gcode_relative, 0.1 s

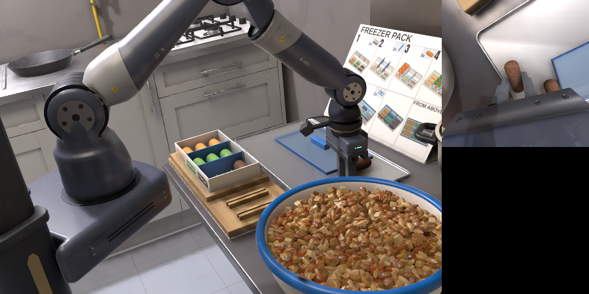R 427 -386 793, 0 0 -100, 70 72 0, 29. Base. Camera -454 -709 1347, 72 55 -43, 54 -83 -14

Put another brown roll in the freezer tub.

G91 G1 X-0.3 Y0.0 Z12.1 A0.0 B0.0 C0.0 S20.1
